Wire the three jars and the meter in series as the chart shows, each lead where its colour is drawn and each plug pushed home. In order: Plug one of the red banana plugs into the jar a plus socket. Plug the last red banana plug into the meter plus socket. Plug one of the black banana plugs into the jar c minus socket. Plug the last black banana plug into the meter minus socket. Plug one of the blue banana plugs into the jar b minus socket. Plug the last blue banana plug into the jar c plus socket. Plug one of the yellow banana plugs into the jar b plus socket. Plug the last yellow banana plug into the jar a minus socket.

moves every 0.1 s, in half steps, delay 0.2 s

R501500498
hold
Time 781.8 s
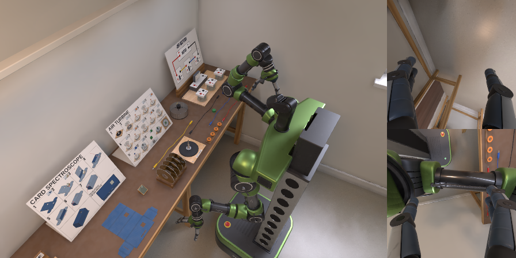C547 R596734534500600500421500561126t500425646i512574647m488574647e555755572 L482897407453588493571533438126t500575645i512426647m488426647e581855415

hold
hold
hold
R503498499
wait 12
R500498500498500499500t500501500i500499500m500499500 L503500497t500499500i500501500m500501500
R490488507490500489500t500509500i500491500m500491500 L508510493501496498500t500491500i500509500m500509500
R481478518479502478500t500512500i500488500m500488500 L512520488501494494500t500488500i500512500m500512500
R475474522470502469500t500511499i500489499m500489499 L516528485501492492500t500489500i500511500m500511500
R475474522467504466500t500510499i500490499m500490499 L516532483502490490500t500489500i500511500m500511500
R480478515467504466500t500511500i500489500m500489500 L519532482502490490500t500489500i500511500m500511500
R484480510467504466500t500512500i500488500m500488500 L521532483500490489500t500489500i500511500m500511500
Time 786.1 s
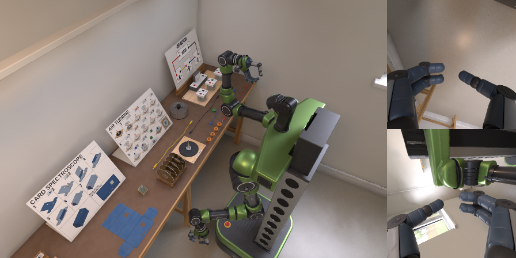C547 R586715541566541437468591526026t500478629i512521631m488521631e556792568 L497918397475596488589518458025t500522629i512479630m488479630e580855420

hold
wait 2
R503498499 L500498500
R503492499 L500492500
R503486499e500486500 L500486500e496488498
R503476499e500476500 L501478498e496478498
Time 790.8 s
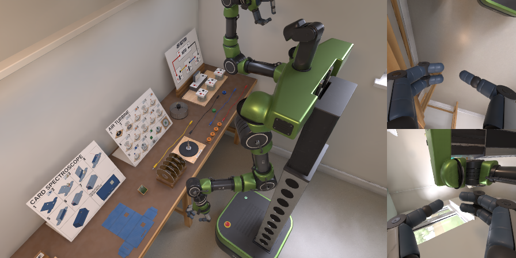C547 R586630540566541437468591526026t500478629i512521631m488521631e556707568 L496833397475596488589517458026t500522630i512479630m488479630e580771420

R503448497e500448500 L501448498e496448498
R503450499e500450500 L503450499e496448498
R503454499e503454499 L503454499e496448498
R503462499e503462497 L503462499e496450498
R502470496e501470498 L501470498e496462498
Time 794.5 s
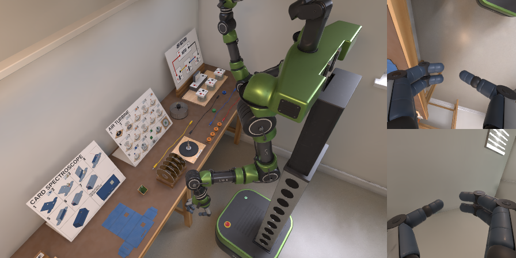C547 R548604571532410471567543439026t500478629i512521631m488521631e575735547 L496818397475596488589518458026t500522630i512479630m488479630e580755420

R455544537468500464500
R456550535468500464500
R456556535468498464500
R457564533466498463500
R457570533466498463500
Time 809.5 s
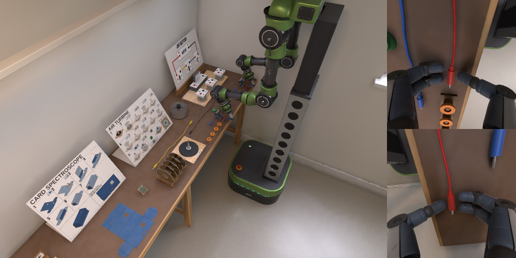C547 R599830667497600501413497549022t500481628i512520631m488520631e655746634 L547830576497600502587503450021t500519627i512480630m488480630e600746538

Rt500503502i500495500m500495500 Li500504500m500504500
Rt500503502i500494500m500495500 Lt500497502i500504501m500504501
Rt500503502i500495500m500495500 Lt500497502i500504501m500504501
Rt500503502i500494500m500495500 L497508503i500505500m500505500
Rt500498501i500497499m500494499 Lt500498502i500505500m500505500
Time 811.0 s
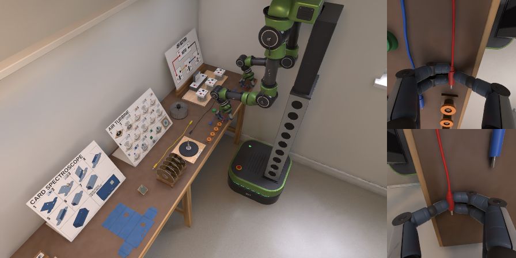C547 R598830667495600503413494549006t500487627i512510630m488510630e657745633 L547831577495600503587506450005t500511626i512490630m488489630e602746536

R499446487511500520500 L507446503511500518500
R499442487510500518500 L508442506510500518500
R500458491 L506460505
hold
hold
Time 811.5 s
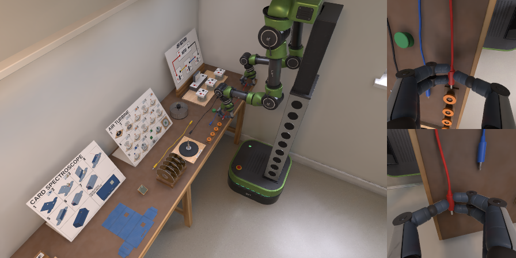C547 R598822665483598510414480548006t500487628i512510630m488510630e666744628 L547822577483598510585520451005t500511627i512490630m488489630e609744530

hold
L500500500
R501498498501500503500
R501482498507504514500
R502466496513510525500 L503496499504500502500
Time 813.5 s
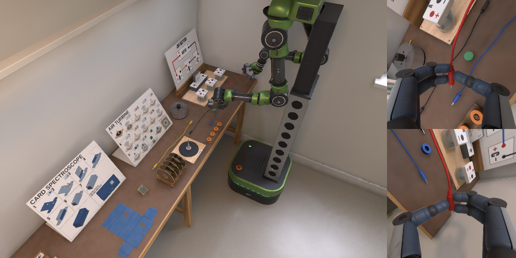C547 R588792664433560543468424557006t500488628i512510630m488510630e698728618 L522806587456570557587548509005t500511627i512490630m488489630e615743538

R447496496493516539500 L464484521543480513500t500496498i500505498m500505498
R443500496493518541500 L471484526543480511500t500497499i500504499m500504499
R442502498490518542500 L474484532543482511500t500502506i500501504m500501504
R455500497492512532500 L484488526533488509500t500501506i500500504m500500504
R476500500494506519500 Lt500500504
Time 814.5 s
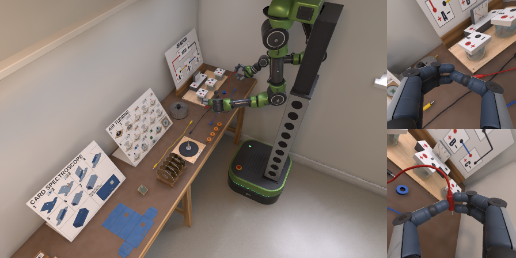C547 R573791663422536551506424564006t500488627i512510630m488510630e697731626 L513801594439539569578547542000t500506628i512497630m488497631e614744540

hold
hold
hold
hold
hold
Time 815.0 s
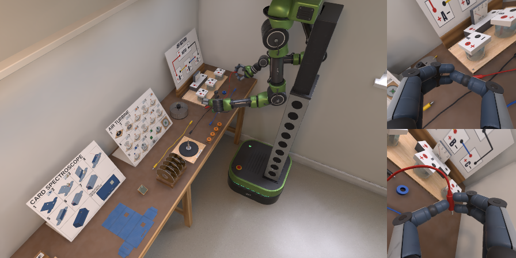C547 R573791663422536551506424564006t500488627i512510630m488510630e697731626 L513801595440539569578547542000t500506628i512496630m488496630e614744540

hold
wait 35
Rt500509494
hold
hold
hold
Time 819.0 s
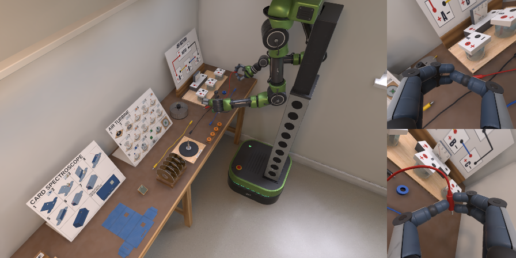C547 R573791663422536551506424564005t500488627i512510630m488510630e697731626 L513801595440539569578547542000t500506628i512496630m488496630e614744540

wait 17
R519496493500496491500 L509498504490510502500
R537492486499492482500 L520496509480522506500t500502501i500498500m500498500
R550488481500490476500 L527496512473530507500t500510501i500490500m500490500
R555486481499490473500 L534496513470532508500t500515501i500484500m500487500
R555488481500488471500 L536494512470534508500t500514500i500485500m500485500
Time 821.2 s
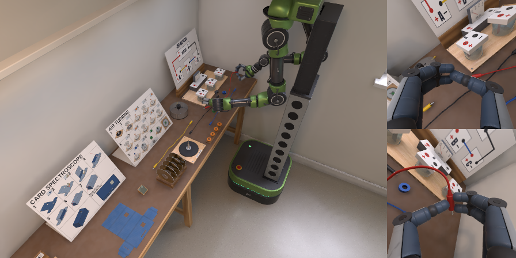C547 R576790662423541548500424565005t500488627i512510630m488511630e700728624 L515800596444543571580551533000t500507629i512495630m488495630e614744539

R554488483500488471500 L541494512470534508500t500508500
R552488482500488471500 L545492512470534508500i500496500
R550488481499488473500 L550492511470534508500
R550490481499488473500 L549492513470534508500
R550490481499488473500 L542494514470534508500
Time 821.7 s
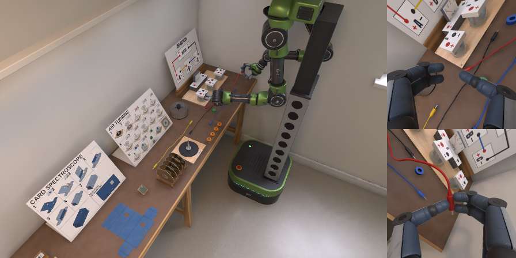C547 R589788657430558541477427564005t500488627i512510630m488511630e705724621 L525799599459557572580560498026t500522629i512479630m488479630e615743536

R549490483499488473500 L536498518470534508500
R548488482499488473500 L532500521470536508500
R547490484499488473500 L531502525472536509500
R548490482498488475500 L528504526472536509500
R548490482498486475500 L524506529472534509500
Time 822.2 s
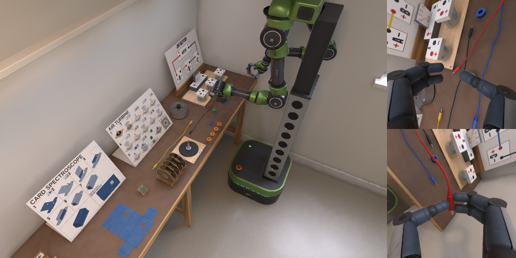C547 R598786654437570535460432562005t500488627i512510630m488511630e708721621 L532799602472568567573561468026t500522629i512479630m488479630e612744532

R548490482499486473500 L522508530471534511500
R547488484499484473500 L518510532469534510500
R549490483500484471500 L515512535469532510500
R549490483498482471500 L514512537467532509500
R550490481498480471500 L512514536466530511500
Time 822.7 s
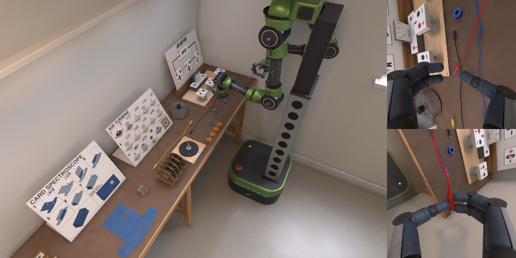C547 R609784650448581529442442557005t500488627i512510630m488511630e710720622 L538801608482580557557556439026t500522629i512479630m488479630e604745533

R550488481498478471500 L512514536466530511500
R548490482500478471500 L513514534468528512500
R534492487501484478500 L511508525478520510500
L505504513
hold
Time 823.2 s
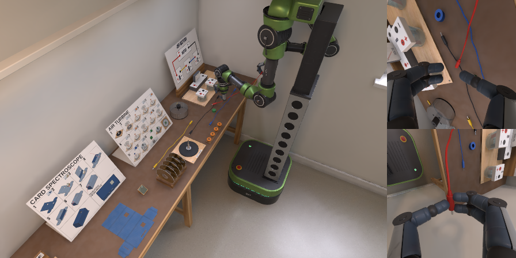C547 R620782646463591521422458547005t500488627i512510630m488511630e712719628 L540805615485591539536542417026t500522629i512479630m488479630e595746540

Rt500508496 L501500498498500499500
hold
hold
hold
hold
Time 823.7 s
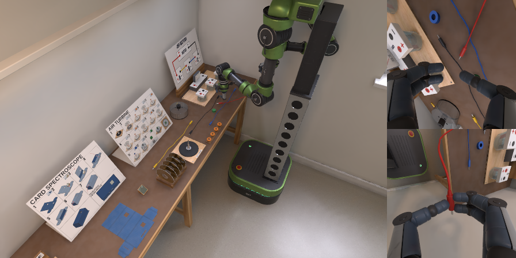C547 R621782645465591521421459546005t500488627i512510630m488511630e711720629 L541805616485592537534540415026t500522629i512479630m488479630e594746541

hold
R499500497
hold
hold
hold
L506518505494512499500
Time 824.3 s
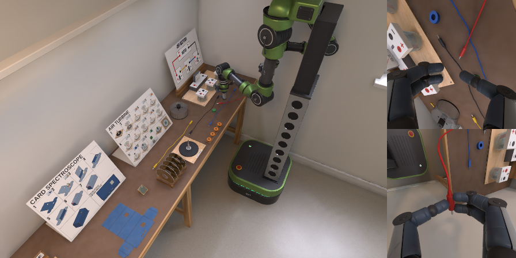C547 R621782645465591521421459546005t500488627i512510630m488511630e711720630 L541805616485592537534540415026t500522629i512479630m488479630e594746541

L510536511486524496500
L515548516480532495500
L516552518476534494500
L519554517476536494500
L517554516476534494500
L512552512476524496500
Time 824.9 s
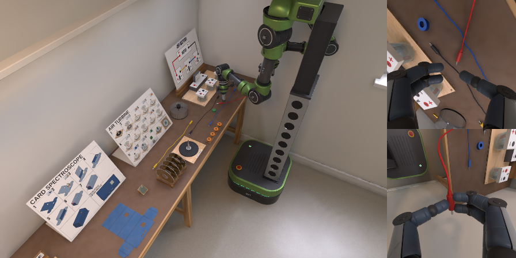C547 R621782645465591521421459546005t500488627i512510630m488511630e711720630 L543813618493596529519529406026t500522629i512479630m488479630e590746548

L506546505477512498500
L502534501481504498500
L501520498485500500500
L501510498
L501504498496500500500
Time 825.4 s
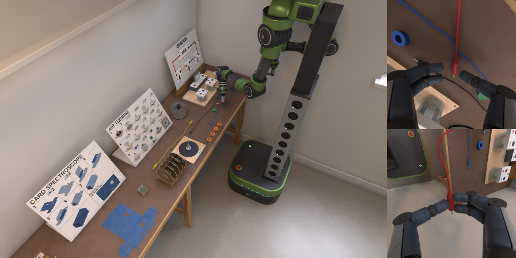C547 R621782645465591521421459546005t500488627i512510630m488511630e711720630 L545823620499599513507514401026t500522629i512479630m488479630e585745557

L501500498
hold
hold
hold
L501512498492498499500
L500524496486496498500t500497499i500502500m500502500
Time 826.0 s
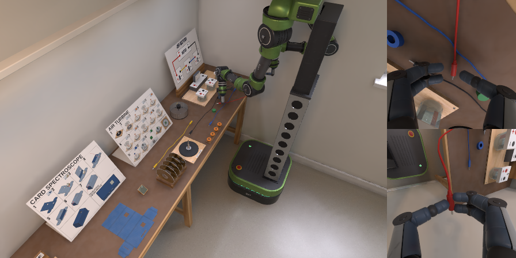C547 R621782645465591521421459546005t500488627i512510630m488511630e711720630 L545824620499599510507510401026t500522629i512479630m488479630e584744558

L500532496t500499500i500500501m500500501
L499530497492498499500t500498499i500502499m500502499
L501528498t500500501i500501500m500501500
L500524500
L501518498
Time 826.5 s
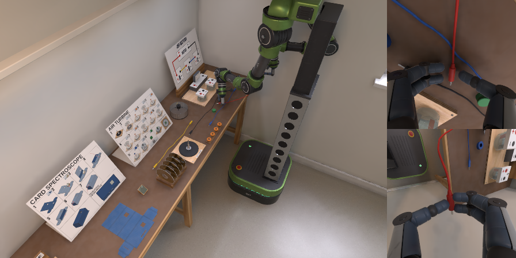C547 R621782645465591521421459546005t500488627i512510630m488511630e711720630 L545829619500600503509503400023t500520629i512480630m488480630e582743564

Lt500501501
hold
Lt500503502
Lt500503503
Lt500504503
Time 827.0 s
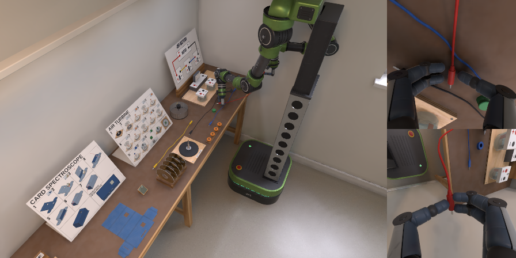C547 R621782645465591521421459546005t500488627i512510630m488511630e711720630 L545830619500600503509503400021t500519627i512481631m488480631e581743565

Lt500498503i500505500m500505500
Lt500498502
Li500505500m500505500
Lt500497502i500505500m500505500
Li500505500m500505500
Lt500498502i500505500m500505500
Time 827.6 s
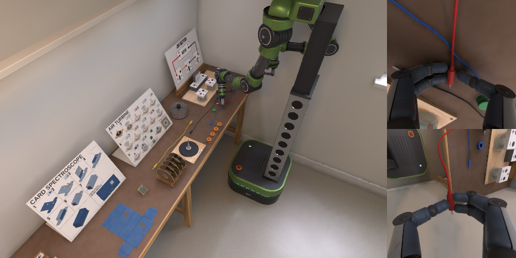C547 R621782645465591521421459546005t500488627i512510630m488511630e711720630 L545830619500600502509502400015t500518627i512486631m488486631e581743565

Lt500498502i500505500m500505500
Lt500502502i500505500m500499500
Lt500501501i500501499m500501499
Lt500496499i500503498m500504498
Lt500492496i500505496m500507496
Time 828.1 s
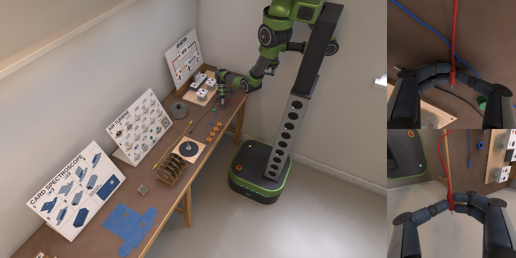C547 R621782645465591521421459546005t500488627i512510630m488511630e711720630 L545830619500600503509503400008t500515628i512492631m488490631e581743565

Lt500491496i500507496m500507496
L501500498m500507497
L503486499t500493497
L504466500508500501500
L511442500523500502500
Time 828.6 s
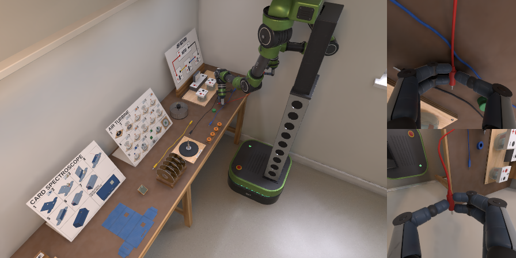C547 R621782645465591521421459546005t500488627i512510630m488511630e711720630 L545831619500600503509503400005t500513626i512492629m488491629e581743564

L512440497530500502500
L511458496
hold
hold
L499498502502500501500
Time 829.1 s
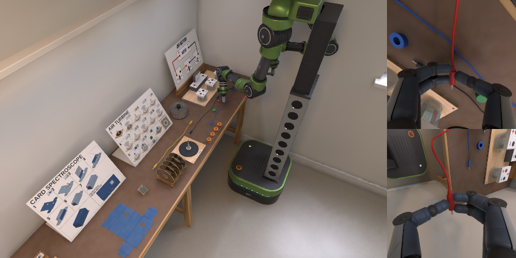C547 R621782645465591521421459546005t500488627i512510630m488511630e711720630 L547821620499599516509516402005t500513627i512492630m488491630e587745554

hold
hold
hold
R490502507499514508500 L498490490509496500500
R479506517500528515500 L495482482516492498500
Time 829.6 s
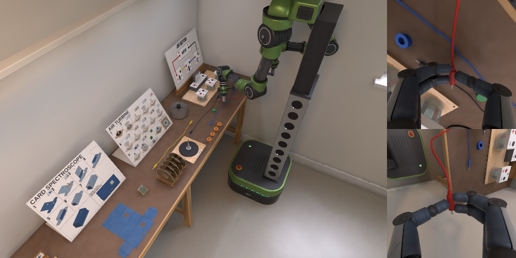C547 R621782645465591521421459546005t500488627i512510630m488511630e711720630 L547821620499598517509517402005t500513627i512492630m488491630e587745554

R468508527499538522500 L493476477523488497500
R465508530502540525500 L490472474526484496500
R461508533501540527500 L490470474528484495500
R459510537502538529500 L491468472530482496500
R453512540503538532500 L489466471530480496500
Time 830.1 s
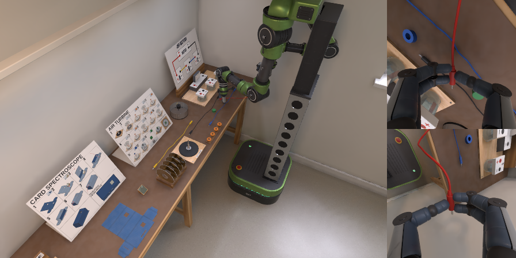C547 R615784650459587528438451561005t500488627i512510630m488511630e709720619 L546817617499595530516530406005t500513627i512492630m488491630e591746545

R449512541504536535500 L488462468530478496500
R444512536503532537500 L487460466532476497500
R439510534502528538500 L487460466532476497500
R435510528503526541500 L487460466532474497500
R431510522503524543500 L487458466532474497500
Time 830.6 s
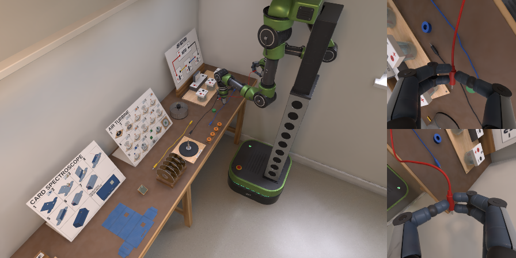C547 R604786658449575542468438572005t500488627i512510630m488511630e704722612 L543809611495587550531549418005t500513627i512492630m488491630e601746535

R427510515502520545500 L487458466531472499500
R426510508499516546500 L484458467531472499500
R432508505498512543500 L485462471532470497500
R439506499497510536500 L484466477535470496500
R451504498498508530500 L484472482536470494500
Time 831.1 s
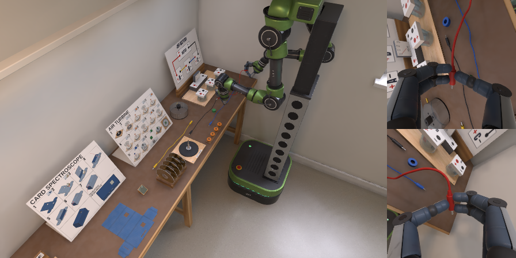C547 R588788663435555552503433574005t500488627i512510630m488511630e703725618 L539799604484572568548566442005t500513627i512492630m488491630e612743530

R458504496497506525500 L483476488537470495500
R464504497496506523500 L479482493537470495500
R464504497497504521500 L471486500539470496500
R464502497497506521500 L453494507539470496500
R462504496496506523500 L434500516540472494500
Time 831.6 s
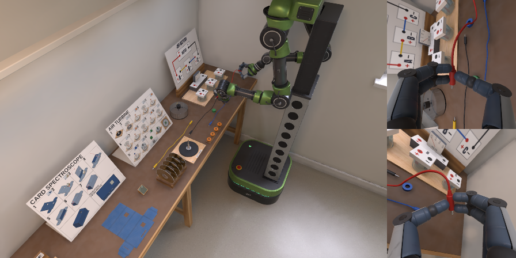C547 R578789663429543555519437575005t500488627i512510630m488511630e701728624 L535794602471553580560575472004t500513627i512492630m488491630e621741532

R461504498495506522500 L423504520540472494500
R461504498495506522500 L424504523540474494500
R459504499495508522500 L440502521540474494500
R460504497494508524500 L459498519541474492500
R458504496493508525500 L482494516540474489500
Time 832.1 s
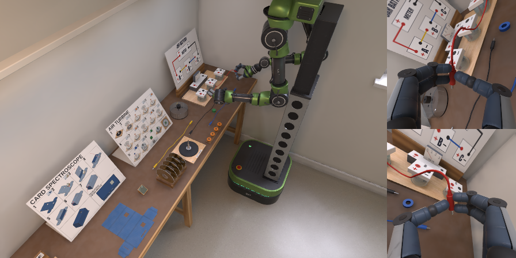C547 R571789663425535557531442576005t500488627i512510630m488511630e697731630 L522794606458533585565576504004t500513627i512492630m488491630e615744537

R458504496493508525500 L498490514540474489500
R455504497492508527500 L518486513540476489500
R453504497490510526500 L533482510540476489500
R451504498489512528500 L530484511541476488500
R449504497489512528500 L517488516540474485500
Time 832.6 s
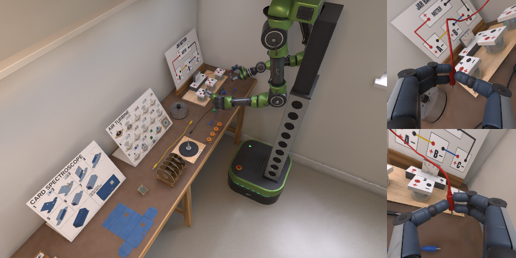C547 R562790663424524560545453576005t500488627i512510630m488511630e690735635 L519792609444512582567565537004t500513627i512492630m488491630e617743535

R447504496489512530500 L497494521539474482500
R444504497489512530500 L484498526537474482500
R443506496489514530500 L476500529535474481500
R441506495486514531500 L473502532534474478500
R440506497486516531500 L470502533533474475500
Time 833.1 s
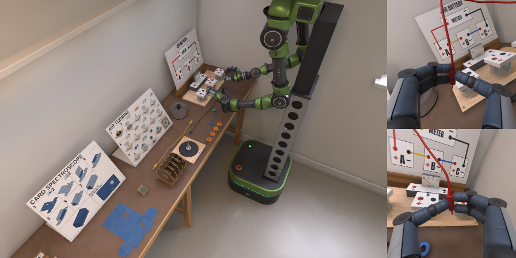C547 R551791662426513566560470574005t500488627i512510630m488511630e678741639 L520789613430498571564543564004t500513627i512492630m488491630e617742531

R440504497486518531500 L472502533529474474500
R440504497486518531500 L470500533528472471500
R441506500487518529500 L472502533524474471500
R447510511491512520500 L466506531518482480500
R455514526495508511500 L460514530
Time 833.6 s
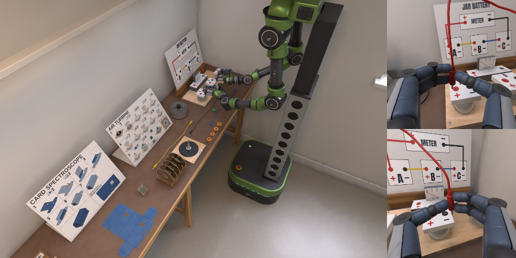C547 R538792662432504574573493568005t500488627i512510630m488511630e661745640 L513790620417498555554515583004t500513627i512492630m488491630e609744530

R466526531 L461526524
R476534529 L469534519
R487532518 L482532511
R496522509 L493522506
R502514501 L500512500
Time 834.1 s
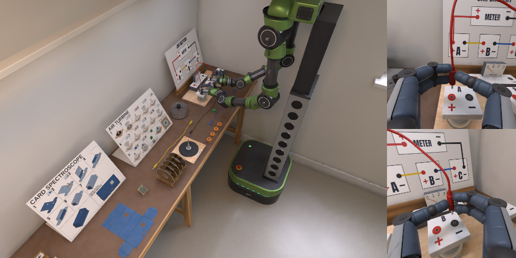C547 R529797667436501577577500564005t500488627i512510630m488511630e649746639 L505795625413500550550507586004t500513627i512492630m488491630e600746537

R503508499 L503508499
R503506499 L503506499
hold
hold
hold
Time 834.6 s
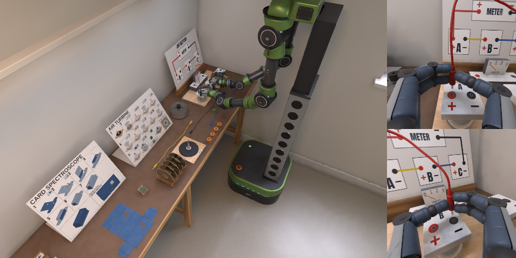C547 R529800668436501577577500564005t500488627i512510630m488511630e647746639 L505798626413500550550507586004t500513627i512492630m488491630e599746538

hold
hold
hold
L503498499
R503498499 L503498497
hold
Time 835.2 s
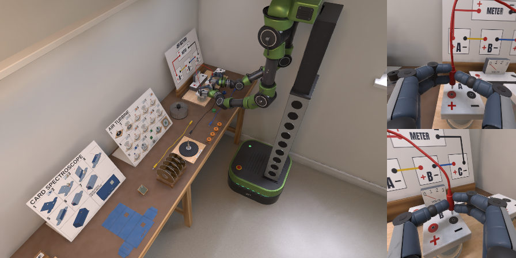C547 R529800668436501577577500564005t500488627i512510630m488511630e647746639 L505798626413500550550507586004t500513627i512492630m488491630e599746538

L503498499
R503498499
hold
L503498499
hold
R503502499499498502500 L503502499498500499500
R504510500496498505500 L503512499496498498500
R504516500496498505500 L503516499
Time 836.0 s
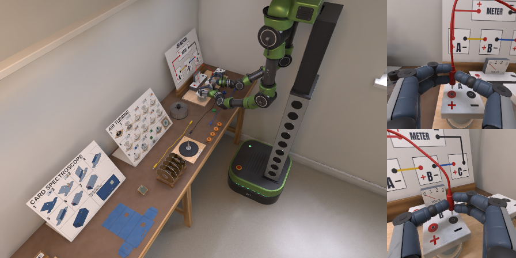C547 R529800668436501577577500564005t500488627i512510630m488511630e647746639 L505798625413501550550507586004t500513627i512492630m488491630e599746537

R504516502 L503516499
R502514501499498502500 L503514499
R503512499 L503512499
R503510499 L503510499
R503510499 L503510499
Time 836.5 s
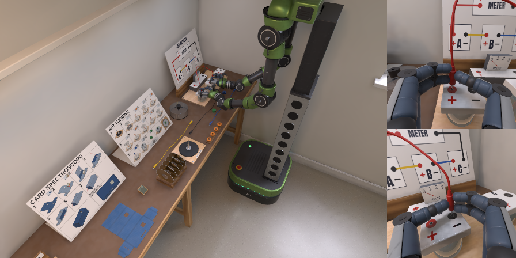C547 R530803668435502576576503565005t500488627i512510630m488511630e645746639 L505801625413502549549508587004t500513627i512492630m488491630e598746538

R503508499 L501508498
R503506499
hold
hold
hold
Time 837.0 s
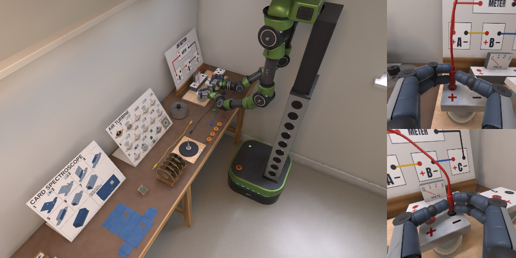C547 R530804668435501576576503565005t500488627i512510630m488511630e643746639 L505802625413502549549508587004t500513627i512492630m488491630e597746539

R502502501 L503506499
R503504499 L503510499
R501504498 L503514499
R501504498 L503514499
L503518499
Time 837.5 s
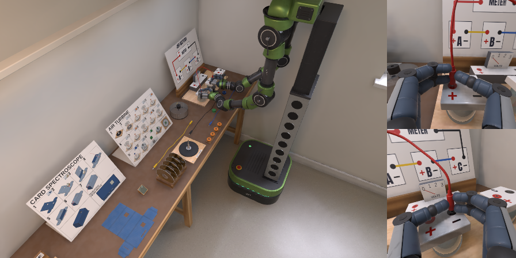C547 R530805668435501576576503565006t500488627i512510630m488511630e643746639 L505803625413502549549508587004t500513627i512492630m488491630e596746540

L503520499
L501518498
hold
L503508499
L503502499
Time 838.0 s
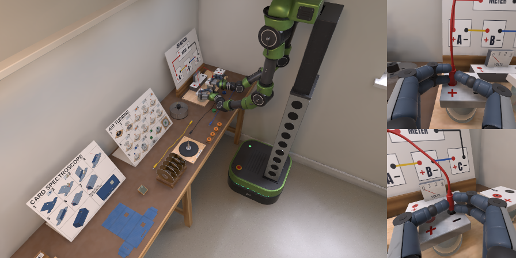C547 R530805668435501576576503565006t500488627i512510630m488511630e642746639 L505805625413501550549507587004t500513627i512492630m488491630e594746541

R500500500 L503498499
R502498501 L503494499
hold
hold
L503496499500500500500t500494497i500506497
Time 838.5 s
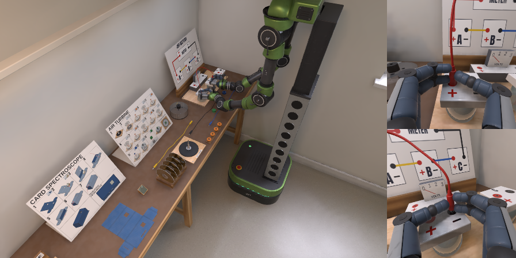C547 R530805668435502576576503565005t500488627i512510630m488511630e643746639 L505805625413502549549508587004t500513627i512492630m488491630e596746540

hold
Lt500493497i500507497m500507496
Lt500492496i500507496
Rt500504497i500496498m500497498 Lt500493497i500505497m500506497
Rt500501500i500499500m500499500 Lt500499499i500498499m500499498
Rt500499500i500501500m500501500 Lt500505502i500491501m500492500
Rt500498500i500503500m500503500 Lt500508502i500489501m500489500
Rt500496500i500504500m500504500 Lt500508502i500490501m500490501
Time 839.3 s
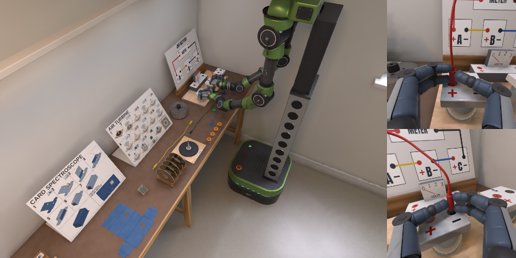C547 R530805668435502576576503565008t500486628i512511631m488511631e643746639 L505804625413502549549508587008t500515627i512489630m488489630e596746540

Rt500493500i500508500m500508500 Lt500504501i500495500m500495500
Rt500493501m500509500 Lm500498500
Rt500497501m500508500
hold
Rm500501500
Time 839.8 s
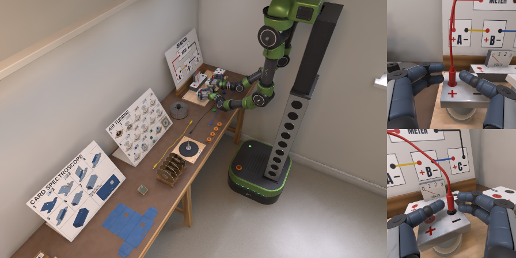C547 R530805668435502576576503565024t500479629i512519631m488521630e643746639 L505804625413502549549508587024t500521629i512480631m488480630e596746540

R501498498499506497500m500498500 L509498495
R500496500499516493500 L520498489
R500494500495524487500 L532498482
R501494498493528481500 L538498478
R500496496490526478500 L539498476
